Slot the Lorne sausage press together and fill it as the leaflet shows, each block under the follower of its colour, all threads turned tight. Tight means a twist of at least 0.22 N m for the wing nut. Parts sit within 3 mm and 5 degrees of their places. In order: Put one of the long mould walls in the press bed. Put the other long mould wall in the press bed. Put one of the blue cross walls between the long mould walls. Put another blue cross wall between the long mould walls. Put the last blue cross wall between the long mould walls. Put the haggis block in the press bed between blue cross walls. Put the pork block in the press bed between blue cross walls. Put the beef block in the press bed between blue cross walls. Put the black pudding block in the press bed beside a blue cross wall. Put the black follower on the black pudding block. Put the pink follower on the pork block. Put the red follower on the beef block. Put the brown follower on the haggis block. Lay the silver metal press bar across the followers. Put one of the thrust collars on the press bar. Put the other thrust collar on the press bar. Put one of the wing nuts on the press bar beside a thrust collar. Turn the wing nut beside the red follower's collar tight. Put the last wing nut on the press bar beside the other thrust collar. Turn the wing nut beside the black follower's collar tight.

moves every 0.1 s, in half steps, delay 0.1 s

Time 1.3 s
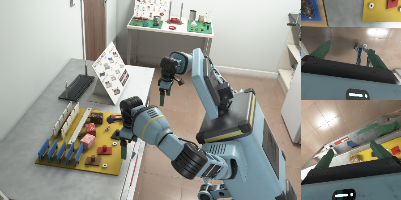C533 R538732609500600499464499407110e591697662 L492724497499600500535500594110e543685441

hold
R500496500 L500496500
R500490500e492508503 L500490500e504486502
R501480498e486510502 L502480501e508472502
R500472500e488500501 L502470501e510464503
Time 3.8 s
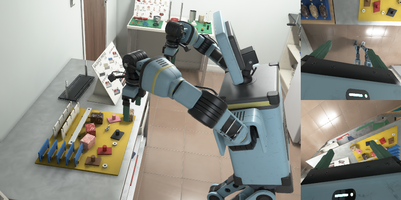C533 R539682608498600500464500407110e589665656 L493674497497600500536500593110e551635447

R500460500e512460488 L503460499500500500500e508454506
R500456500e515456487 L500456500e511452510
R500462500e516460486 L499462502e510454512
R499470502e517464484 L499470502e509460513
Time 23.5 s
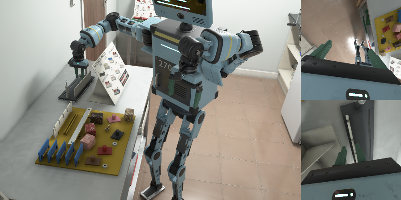C533 R405753697500600500403500523027e457672750 L541662500500600499428500570110e607617540

R489480396
R487486395500498500500
R488496394500496500500e450506424
R490502395
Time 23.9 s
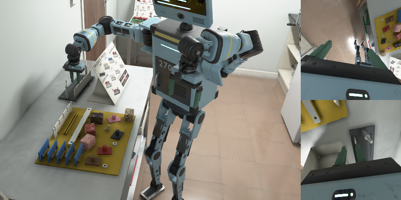C533 R402749674500600500402500521027e446675737 L541662500500600499428501570110e607617540

R487508395500498500500
R489516396500496500500
R489518396
R489518396499498502500
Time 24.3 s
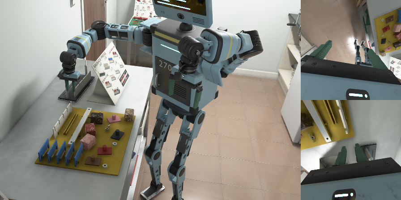C533 R399752650501600500402501518027e436677718 L541662500500600499428501570110e607617540

R491520397499498502500
R491522397499496502500
R488520398
R490518403500498500500
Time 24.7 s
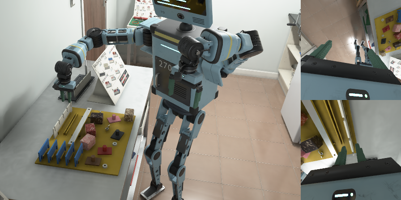C533 R397756627500600500401500516027e432681696 L541662500500600499428501570110e607617540

R492516420500498500500
R494512444499498502500
R495504473
R499500493
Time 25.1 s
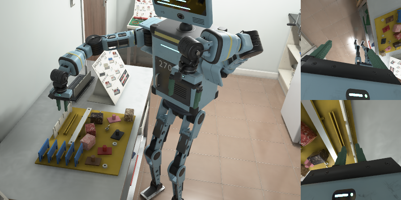C533 R396759612500600500401500515027e434685677 L541662500500600499428500570110e607617540

hold
hold
R497524501
R496544500
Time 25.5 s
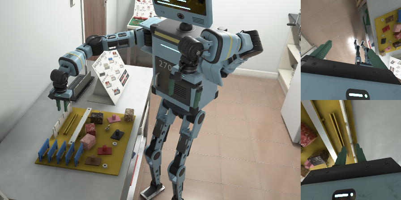C533 R395759612500600500401500515027e434685676 L541662500500600499428500570110e607617540

R498550499499498502500
R500540500
R501524503500500500500
R500506500
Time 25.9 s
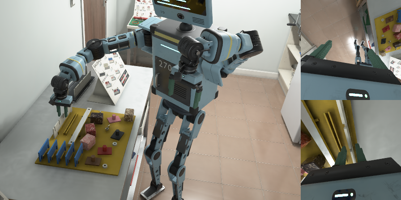C533 R395769612499600500401499514027e435690674 L541662500500600499428500570110e607617540

hold
R500500500500500500472
hold
hold
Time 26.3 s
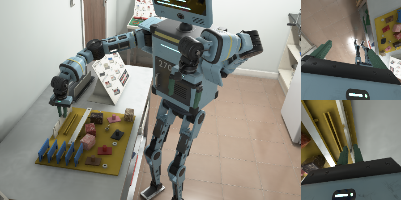C533 R395769612500600500401500514010e436690673 L541662500500600499428500570110e607617540

hold
R500496500
R500474500e495480506
R496452504e491468513
R479450521
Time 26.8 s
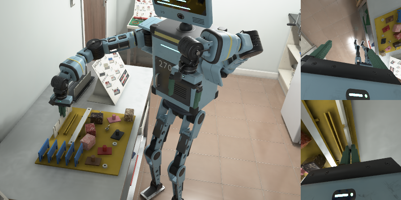C533 R395767612500600500401500515005e435689674 L541662500500600499428500570110e607617540

R458464544500502500500
R444480564
R431490575500502500500
R432494583500502500500
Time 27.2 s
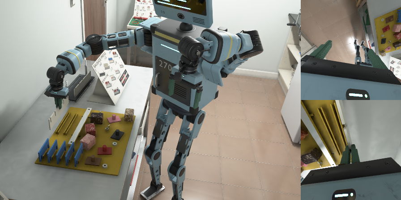C533 R387759620500600499401500516005e433684679 L541662500500600499428500570110e607617540

R437494587500504500500
R449496593502504501500
R463500598
R480502604500504500500
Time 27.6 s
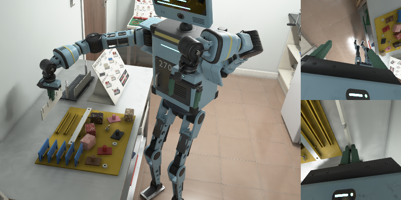C533 R373758640500600500402500518005e433685686 L541662500500600499428500570110e607617540

R499502606500504500500
R515502605
R525504604501502498500
R529506604501504498500
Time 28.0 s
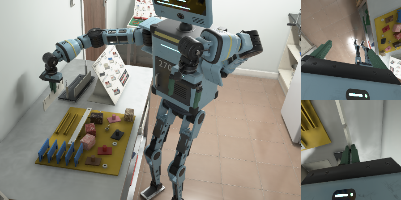C533 R372759663499600500402499520005e434683705 L541662500500600499428500570110e607617540

R529506604500504500500
R529506604500504500500
R529504599
R524504579501502498500
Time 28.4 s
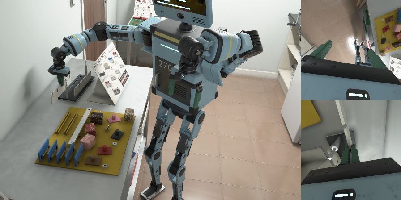C533 R378761686499600500403499522005e440680726 L541662500500600499428500570110e607617540

R517502555
R508500529
R503500508
hold
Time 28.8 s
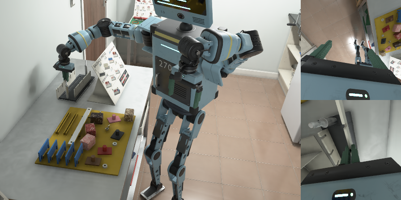C533 R382761699500600500403500523005e445678735 L541662500500600499428500570110e607617540

hold
R499502524497502492500
R498506548494502481500
R500510567490500475500
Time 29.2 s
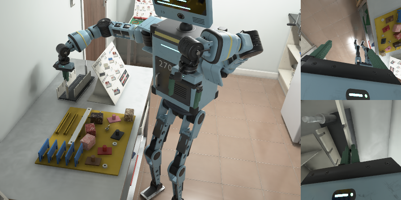C533 R382762703505600499403505524005e444678735 L541662500500600499428500570110e607617540

R502510572489500472500
R504508564492502476500
R504506546494502481500
R503510526496500489500
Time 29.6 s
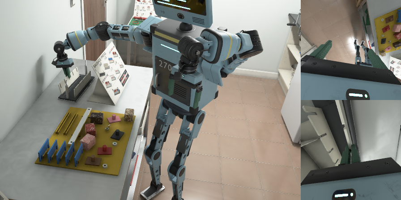C533 R383764717523597491406525523005e442682730 L541662500500600499428500570110e607617540

R501516507
R500516500
R500510500
R501506507
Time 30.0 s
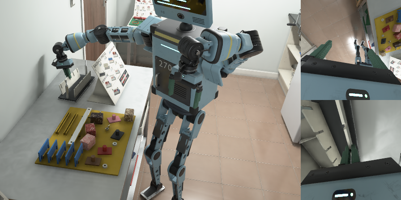C533 R383767719526596490407528523005e440686725 L541662500500600499428500570110e607617540

R504504511502500501500
R502504505503500499500
R499502502504500497500
R496502503
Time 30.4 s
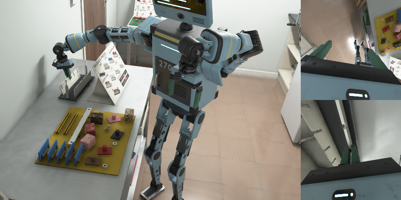C533 R383768720526596492407528523005e440687725 L541662500500600499428500570110e607617540

R494500504504500502500
R496502504505500512500
R501502503508500520500
R504504502507500526500
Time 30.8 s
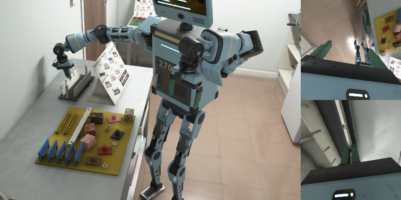C533 R383768719523597494406524524006e441686725 L541662500500600499428500570110e607617540

R508506502507498530500
R510508498507498535500
R507506499505500525500
hold
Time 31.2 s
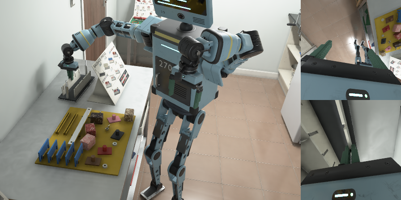C533 R386769719502600499403502524006e448678740 L541662500500600499428500570110e607617540

hold
hold
R497504501501500503510
hold
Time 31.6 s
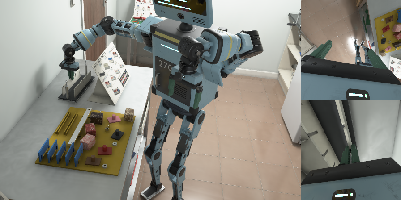C533 R386769719501600499403501524005e449677742 L541662500500600499428500570110e607617540

hold
R498500499
R498496499
R500476500
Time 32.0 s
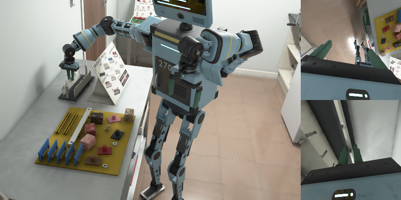C533 R386770719500600500403500524015e449677742 L541662500500600499428500570110e607617540

R499454497
R496444485
R494448468500500500512
R486460442500502500500
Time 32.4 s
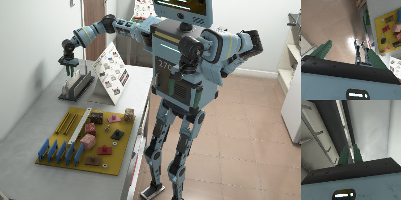C533 R385760717500600500403500524016e451675744 L541661500500600499428500570110e607616540

R479472416500504500500
R476476404500504500500
R476476404500504500500e464506447
R478476404500504500500
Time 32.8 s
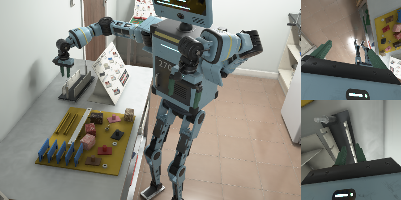C533 R381753698500600499404500527027e446677738 L541662500500600499428501570110e607617540

R478474404
R481478403500504500500
R484482401
R490488399500504500500
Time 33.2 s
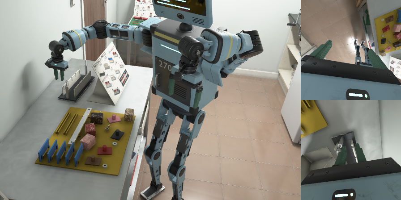C533 R376748677500600499404500529027e439678724 L541661500500600499428501570110e607617540

R496494400
R506506402502502501500
R514520404502504501500
R519532407499504502500
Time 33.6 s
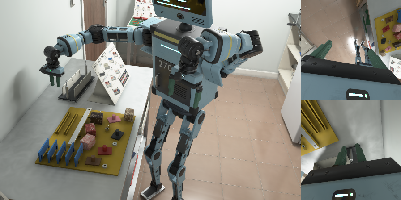C533 R377747655500600500405500531027e434679708 L541662500500600499428501570110e607617540

R522540410
R525544414500502500500
R525544418500504500500
R519536434
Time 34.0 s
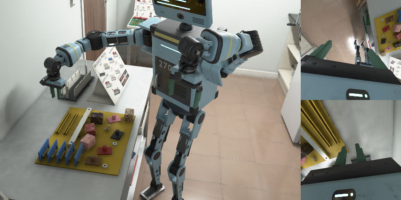C533 R382756635500600500406500534027e432684693 L541662500500600499428501570110e607617540

R514526453
R510514476
Re503494490
hold
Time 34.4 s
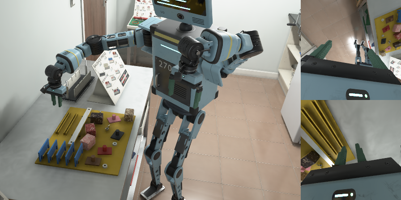C533 R385761627500600500406500535027e433687684 L541662500500600499428500570110e607617540

R498498499
hold
hold
B506503504
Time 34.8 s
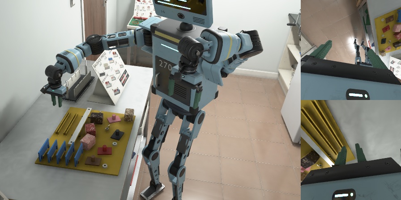C533 R384761627500600500406500534027e434687683 L541662500500600499428500570110e607616540

B516509510
B528517518
B538523525
B546527529
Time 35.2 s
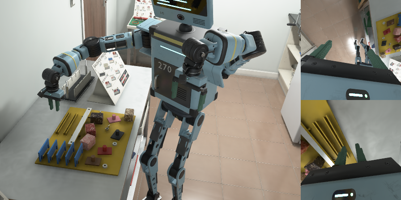C533 R383761611500600499405500531027e431686672 L544661491500600498426501567110e608616534

B550530532
B551530533
B548529531
B543526528
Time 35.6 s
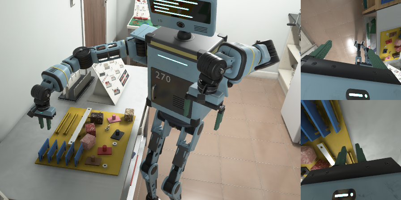C533 R382761567500600500402500521027e424686635 L554662463500600499419500559110e613616515

B535521523
B525515517
B513507509
hold
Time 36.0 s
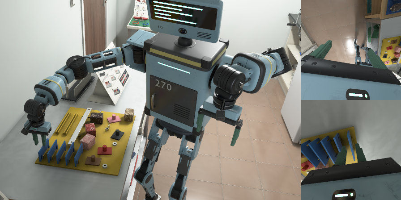C533 R384761539500600500401500515027e421686606 L563662446500600500416500554110e619616500

hold
hold
hold
hold
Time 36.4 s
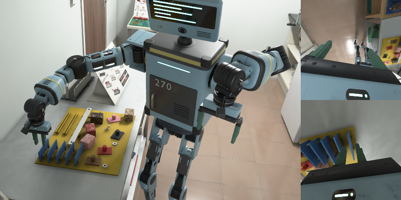C533 R384761541500600500401500515027e421686605 L563661448500600499416501554110e619616500

hold
hold
hold
hold
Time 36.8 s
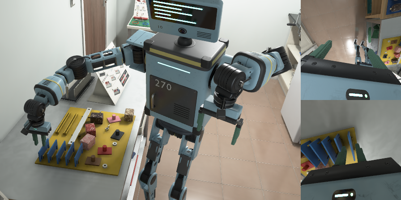C533 R384761540500600500401500515027e421686605 L563662448500600499416500554110e619616500

hold
R502518501
R504536502498500499500
R502540501
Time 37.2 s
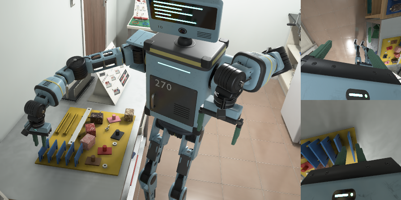C533 R384764540500600500401500515027e421687605 L563662447500600499416500554110e619616500

R499534502
R500520500
hold
hold
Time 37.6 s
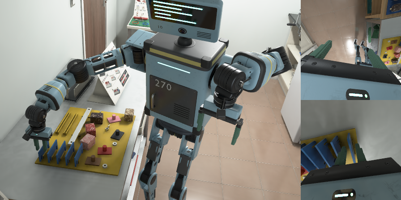C533 R384770540500600499401500515027e422691604 L563662447500600499416500554110e619616500

R500498500500500500472
R500500500
hold
hold
hold
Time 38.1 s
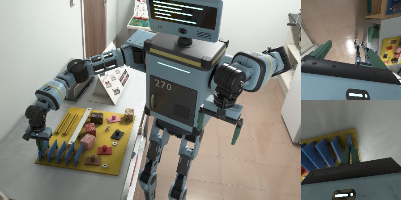C533 R384770540500600499401500515005e422691604 L563662448500600499416500554110e619616500

hold
R500496500
R500474500
R500450504
R499442524500508500500
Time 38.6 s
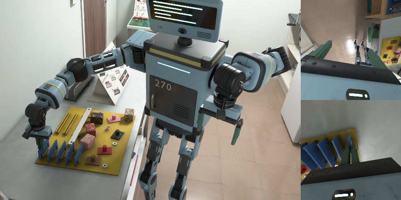C533 R384766540500600499401500515005e421690604 L563662447500600499416500554110e619616500

R498446548500516500500
R498450572500524500500
R500454591500530500500
R500456598500532500500
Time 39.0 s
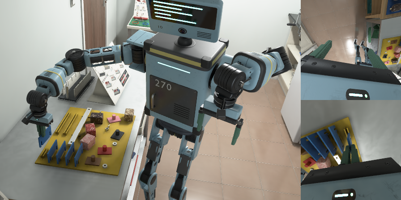C533 R384754553499600499404500529005e417683618 L563662447500600499416500554110e619616500

R500456598501532498500
R499456598501532498500
R499456598501532498500
R498456599501532498500
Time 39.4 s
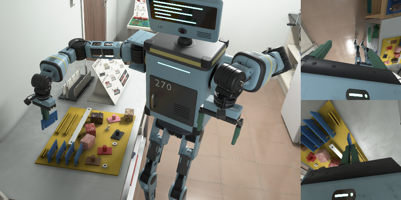C533 R384744574499600499414500551005e417677641 L563662448500600499416500554110e619616500

R500458600501532498500
R500456598500532500500
R499456598500532500500
R498460599501532498500
